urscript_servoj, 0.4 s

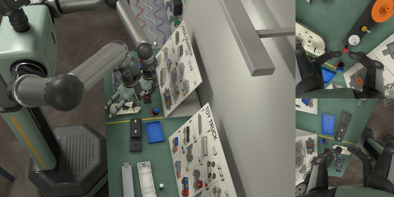R joints 140 39 -129 122 -68 31 -37, 446 -223 239, -3 -1 -100, -93 -36 3, 14, tips 0 -16 145, 23 102 130, 0 15 146, -23 102 129. L joints 100 1 -119 80 -62 18 21, 532 -26 38, -6 -3 -100, 85 52 -6, 15, tips 0 18 129, 23 -102 129, 0 -15 130, -23 -103 129. Torso joints 700. Base. Camera 445 -957 1251, 6 60 -80, 99 -10 0
servoj([2.4492, 0.6886, -2.2568, 2.1266, -1.1933, 0.5340, -0.6394]) # right
rq_move(227) # right
set_thumb([0.000, -0.016, 0.145]) # right
set_index([0.023, 0.102, 0.130]) # right
set_middle([0.000, 0.015, 0.146]) # right
set_ring([-0.023, 0.102, 0.129]) # right
servoj([1.7460, 0.0215, -2.0708, 1.3940, -1.0878, 0.3159, 0.3751]) # left
rq_move(225) # left
set_thumb([0.000, 0.018, 0.129]) # left
set_index([0.023, -0.102, 0.129]) # left
set_middle([0.000, -0.015, 0.130]) # left
set_ring([-0.023, -0.103, 0.129]) # left
set_torso([0.700])
set_base([0.000, 0.000, 0.0000])

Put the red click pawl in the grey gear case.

set_thumb([0.000, -0.016, 0.144]) # right
servoj([1.7265, 0.0210, -2.0730, 1.3851, -1.0829, 0.3016, 0.3950]) # left
rq_move(248) # left
set_thumb([0.000, 0.012, 0.129]) # left
set_middle([0.000, -0.009, 0.131]) # left
set_ring([-0.023, -0.102, 0.129]) # left
set_base([0.000, 0.000, 0.0001])
